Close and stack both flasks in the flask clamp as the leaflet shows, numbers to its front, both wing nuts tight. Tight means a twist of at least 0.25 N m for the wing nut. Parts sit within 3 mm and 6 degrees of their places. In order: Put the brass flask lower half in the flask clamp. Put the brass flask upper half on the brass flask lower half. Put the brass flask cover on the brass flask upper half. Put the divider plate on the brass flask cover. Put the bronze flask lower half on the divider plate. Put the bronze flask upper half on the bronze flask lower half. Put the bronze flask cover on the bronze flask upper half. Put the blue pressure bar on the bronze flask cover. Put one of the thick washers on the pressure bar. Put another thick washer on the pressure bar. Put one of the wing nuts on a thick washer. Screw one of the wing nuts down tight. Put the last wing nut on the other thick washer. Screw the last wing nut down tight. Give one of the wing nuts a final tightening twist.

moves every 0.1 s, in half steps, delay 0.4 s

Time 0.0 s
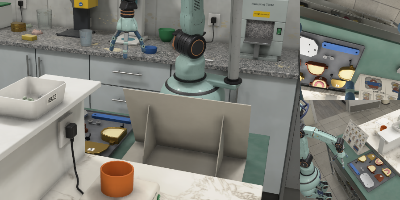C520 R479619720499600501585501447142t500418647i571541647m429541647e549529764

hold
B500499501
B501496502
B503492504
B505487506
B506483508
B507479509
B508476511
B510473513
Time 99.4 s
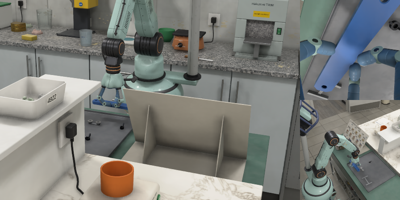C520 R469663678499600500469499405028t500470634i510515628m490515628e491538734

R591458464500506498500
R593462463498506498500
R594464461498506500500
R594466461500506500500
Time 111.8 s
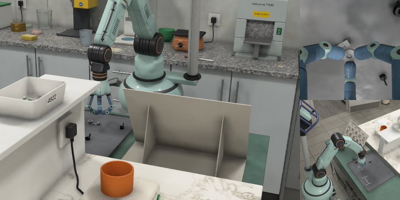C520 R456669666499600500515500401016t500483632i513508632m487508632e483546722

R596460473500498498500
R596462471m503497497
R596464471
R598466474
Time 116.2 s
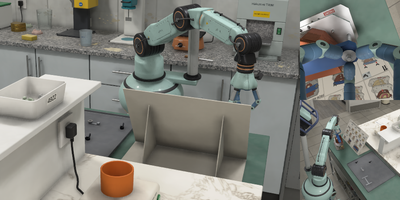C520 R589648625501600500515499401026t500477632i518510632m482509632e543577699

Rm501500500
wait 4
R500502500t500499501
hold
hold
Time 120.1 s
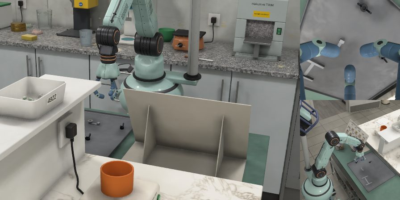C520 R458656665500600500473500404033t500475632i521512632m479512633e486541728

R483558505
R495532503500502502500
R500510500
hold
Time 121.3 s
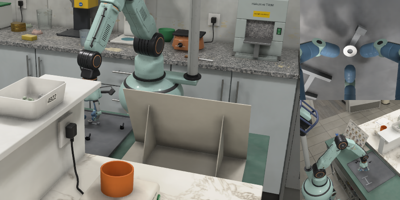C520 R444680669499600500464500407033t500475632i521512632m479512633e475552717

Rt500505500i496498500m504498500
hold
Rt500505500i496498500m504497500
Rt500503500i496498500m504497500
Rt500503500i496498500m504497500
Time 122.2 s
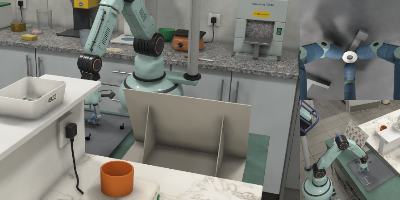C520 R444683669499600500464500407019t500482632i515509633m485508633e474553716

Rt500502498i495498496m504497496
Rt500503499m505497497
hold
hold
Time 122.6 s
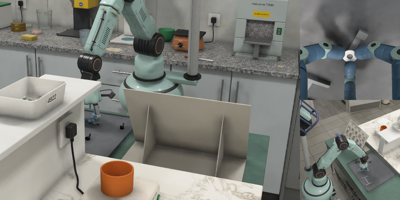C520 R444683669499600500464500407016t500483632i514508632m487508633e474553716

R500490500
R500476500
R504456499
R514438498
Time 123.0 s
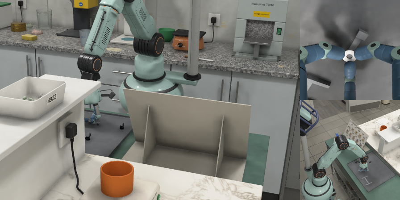C520 R444683669499600500464500407016t500483632i514508632m487508632e474553716

R536422494
R557416489
R575424486
R588438484500500498500
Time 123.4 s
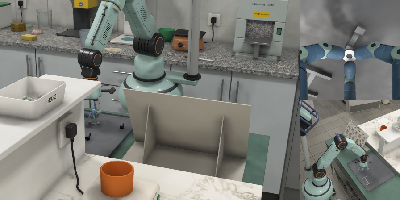C520 R446674669499600500464500407016t500483632i514508632m487507632e478549720

R596450481
R601456480
R603460479
R603466479
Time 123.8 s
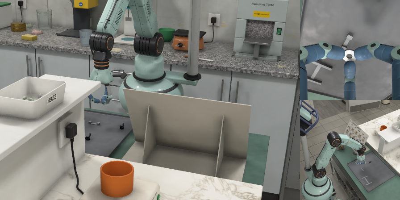C520 R461657666499600500464499407016t500483632i514508632m487507632e488541729

R605466479
R605466481
R607466481
R607468479
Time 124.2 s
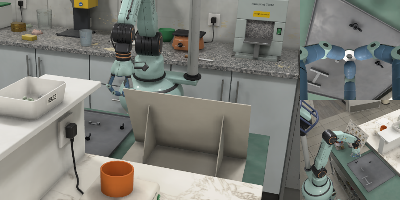C520 R483648661499600500464499407016t500483632i514508632m487507632e496538732

R605472479
R607474479i496499498m504496497
R607478479
R607482479
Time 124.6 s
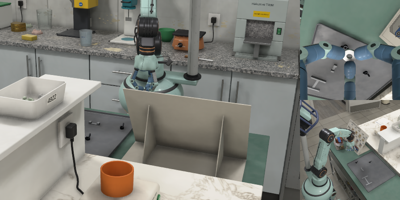C520 R506641657499600500464499407016t500483632i514508632m487507632e502537733

R609488479
R609496479
R603510480
R592524483
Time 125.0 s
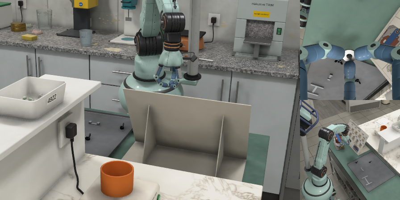C520 R529636652499600500464499407016t500483633i513508632m487507632e509539729

R557538489
R525544494
R504530499
Rt500502498i498499499m503497498
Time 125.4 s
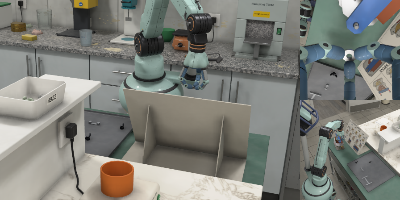C520 R549637648499600500464499407016t500483633i513508632m487507632e516543723

hold
hold
R498506500
R498510500502500500500
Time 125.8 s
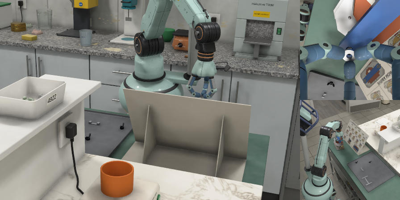C520 R555644646500600500464499407016t500483632i513508632m487507632e520547718

R500512500
R500512498
R500514500
R500512500
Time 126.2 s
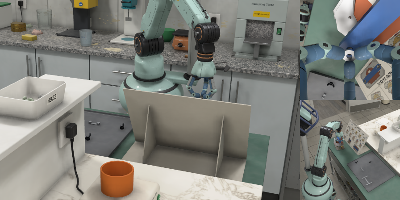C520 R554645646500600500464500407016t500483632i513508632m487507632e520547718

R500508500
hold
hold
Rt500501500i499500500m501499499
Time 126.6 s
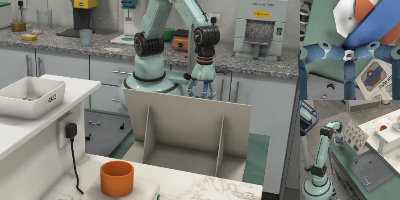C520 R554647646500600500464500407016t500483632i513508632m487507632e521548717

Rt500500501i499500500m501500500
Rt500498500i502501500m498501500
Rt500495500i504502500m496502500
Rt500492500i507504500m492505500
Rt500495500i508505500m492505500
Ri507504501m493505501
Ri505503501m498502501
hold
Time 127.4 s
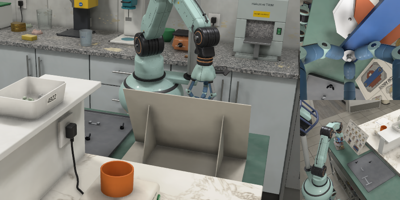C520 R554648646500600500464500407021t500479632i516509632m485508632e521548717

Rm502499500
hold
Ri501501502
Ri500501502
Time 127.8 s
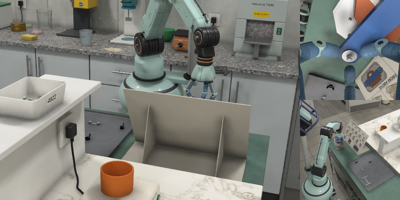C520 R554648646500600500464500407034t500476632i523513632m478512633e521548717

R500488500
R500466500i500500502
R486448502500502500500i499499500
R461438506498506500500i498498499
R434454509500508500500i499499499m499501500
R409480513500512500500
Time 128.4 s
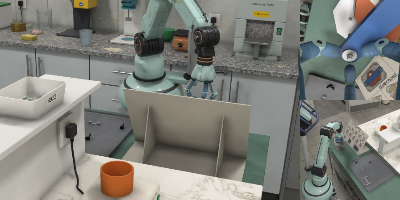C520 R554646646500600500464500407034t500476632i523514634m479512633e520547718

R394504515500514500500t500499501
R394514515502514500500
R396522515502514500500i501501500m499500500
R396528513500514502500
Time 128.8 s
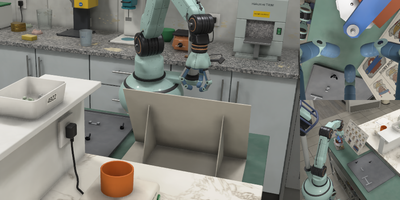C520 R544635648500600500460500408033t500476632i521512633m479512633e513542725

R398532514500514502500t500499500
R400536514500514502500
R404544515500514502500i501500500m499501500
R407550513500514502500
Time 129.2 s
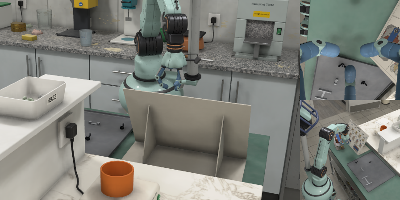C520 R520639652501600500450500413034t500475633i522513633m478513633e505539729

R409558511500516502500t500499500m499501500
R415564510500516502500
R427576510500516502500t500499500i501501500m499500500
R442588509500516502500t500499500
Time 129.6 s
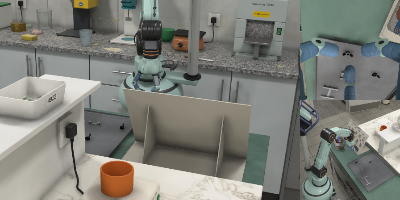C520 R499648655500600500441500419036t500474633i523513633m477513633e499539728

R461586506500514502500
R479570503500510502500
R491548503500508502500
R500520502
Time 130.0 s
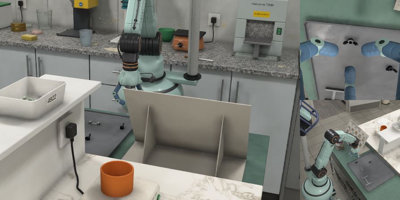C520 R483661658500600500433500426038t500473633i523513633m477514633e494543723

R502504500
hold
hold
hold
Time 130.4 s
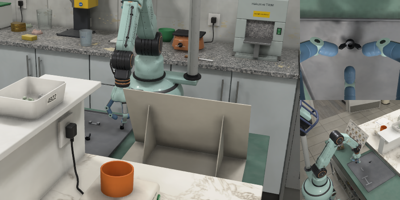C520 R477677659500600500426500432039t500473633i524514633m476513633e490549715

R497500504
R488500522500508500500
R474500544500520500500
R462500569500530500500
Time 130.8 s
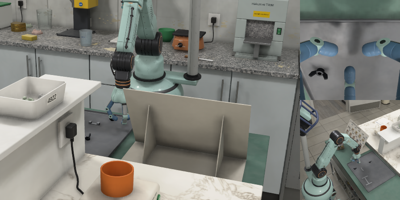C520 R478677658499600500426499432039t500473633i524514633m476513633e491549715

R454500582500534500500
R459500576500532500500
R470498556500524500500
R483498530502512500500
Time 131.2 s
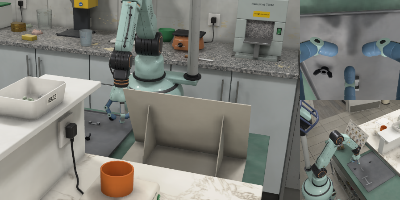C520 R474677665499600500420499440039t500473633i524514633m476513633e489546720

R494500509502504500500
hold
hold
R500512500
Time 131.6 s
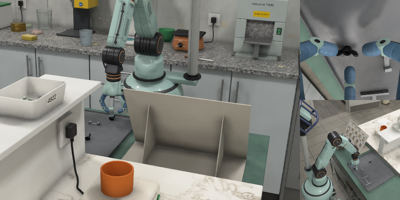C520 R466677680500600499409499458039t500472633i524514633m476513633e486543726

R500524502500502500500
R500528500
R500528500
R500526500
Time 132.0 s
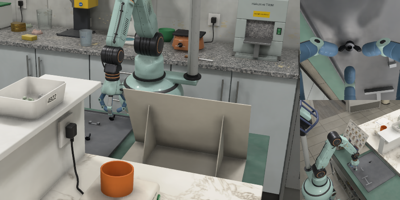C520 R466677680500600500409499458039t500472633i524514633m476513633e486543725

R500524502
R500514500
hold
Rt500512500i490494500m510494500
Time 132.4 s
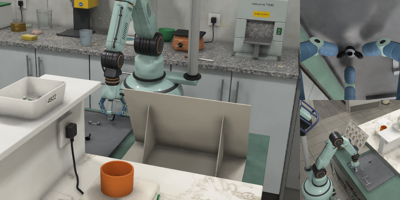C520 R466683680500600500409500459039t500472633i524514633m476513633e484546721

hold
Rt500511500i490494500m510495500
Rt500503497i493496495m507496495
Rt500509493i486492489m514492489
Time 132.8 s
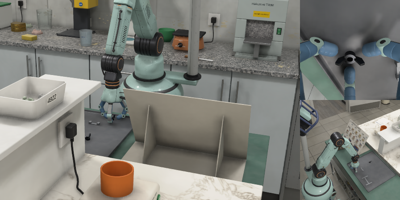C520 R466685680500600500409499459039t500473633i524514633m476513632e484547720

Rt500512490i482490484m518490484
Rt500511493i485493489m517491487
hold
Ri485493490m516491488
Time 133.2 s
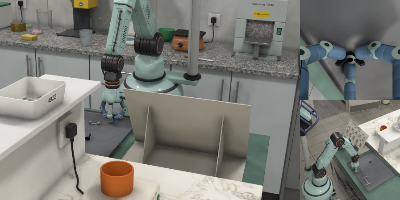C520 R466685680500600500409500459014t500485631i513507631m486507631e484547720

Rt500509494i486493490
Rt500508494i487494491m515492489
R500494500t500507495i488495492m513493490
R500484500t500507496i489496493m512493491
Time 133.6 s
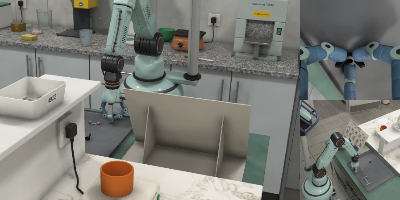C520 R466685680500600500409500459012t500486630i512506630m487507630e484547720

R500472500500490500500t500506496
R502458498500474500500i490496494m512493492
R513440494500450500500m511494492
R528426488500426500500
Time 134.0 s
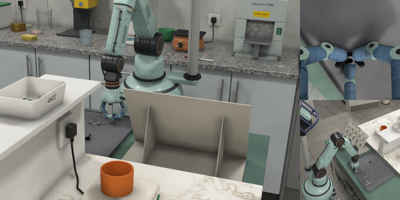C520 R466684680500600500409500459012t500486630i512506630m487507631e484546721

R546420481500412500500t500505497i491497495
R559422475500404500500
R570432471502406498500
R579440466502406498500
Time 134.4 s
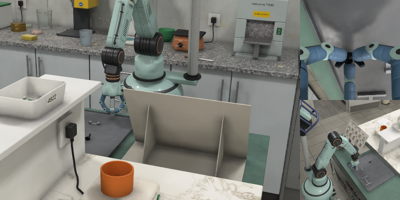C520 R468674680500600499423499436012t500486630i512506630m487507631e489540729

R583448463500410498500
R587452462500412498500
R587454462500416498500
R587458462498418498500
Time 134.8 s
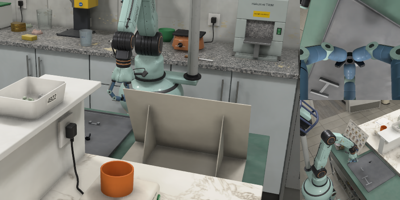C520 R481657674500600500483500401012t500486630i512506630m487507631e496536737

R589460462498416498500
R591462462500414498500
R592468460500414498500
R592474460498414498500
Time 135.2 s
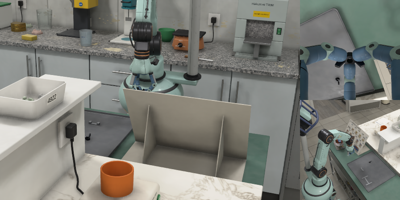C520 R500647665500600500547500412012t500486630i512506630m487507631e501535737

R594476461498414498500
R596480461498414500500
R598486459498412500500
R598492459498414498500
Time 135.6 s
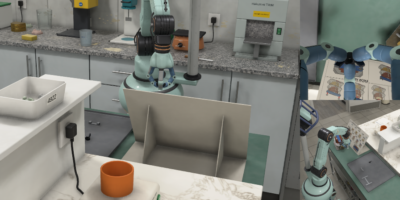C520 R520639656500600500591500459012t500486630i512506630m487507631e506538731

R596496459498416498500i491498495m510493492
R598498457498414498500
R598500457498414498500
R596502459498416498500
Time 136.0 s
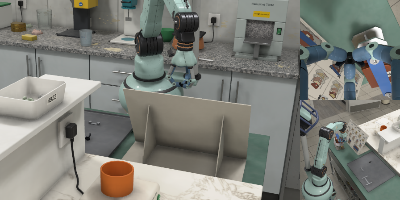C520 R541635647500600500597500523012t500486630i512506630m487507631e515543723

R596500459498416500500
R598500457496414499500
R594510461496420497500
R587526464498424498500
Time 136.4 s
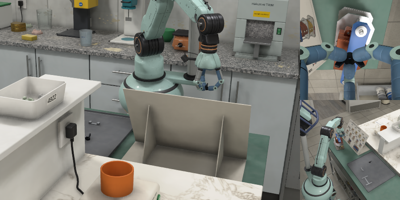C520 R562634638501600500564500577012t500486630i512506630m487507631e526553712

R563540472498444498500
R531548485498472498500
R507536495
R500516500
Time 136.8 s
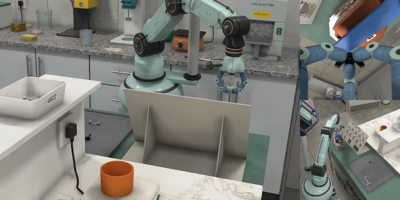C520 R582636629501600500508500600012t500486630i512506630m487507631e540570702

R500504500500500500500
hold
hold
R498502500500498500500
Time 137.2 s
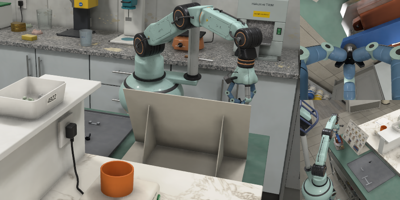C520 R589644626501600500488501599012t500486630i512506630m487507631e543576700

R498506500500496500500
R500508500
R500508500
R500506500
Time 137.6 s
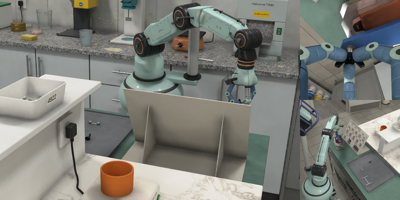C520 R589644626501600500488500599012t500486630i512506630m487507631e543576700

R500506500500506500500
R500504500500544500500i492498496m511493491
R500504500500584502500
R500504500502604502500
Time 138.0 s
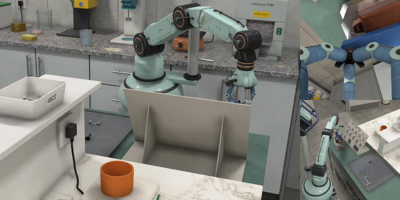C520 R588646626501600500486500599012t500486630i512506630m487506631e543577700

R500504502502608500500
R500504502500606500500
R500504502500606500500
R500502500502610500500i491498495m512492491
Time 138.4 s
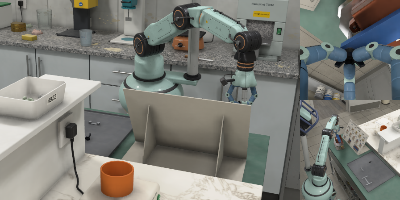C520 R589646626501600499528501596012t500486630i512506630m487507630e543576700

R500502500502608500500
R502504500502608502500
R502504500502606502500
R502502500500608500500
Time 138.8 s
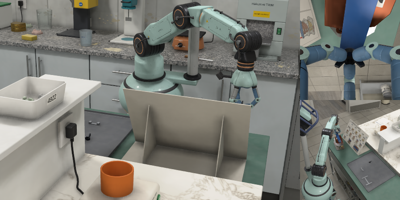C520 R589646626501600499588500547012t500486630i512506630m487507630e543576700

R502502500500608500500
R502504500502606500500
R502504500502606500500
R500502500502606500500
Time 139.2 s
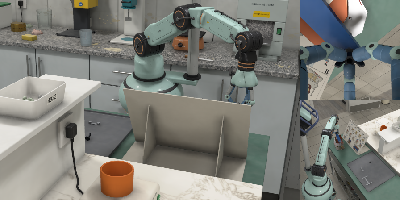C520 R589646626499600499595500469012t500486630i512506630m487507630e544577700

R500502500502608500500
R502504500500608500500
R502504498500608500500
R500502498502608500500
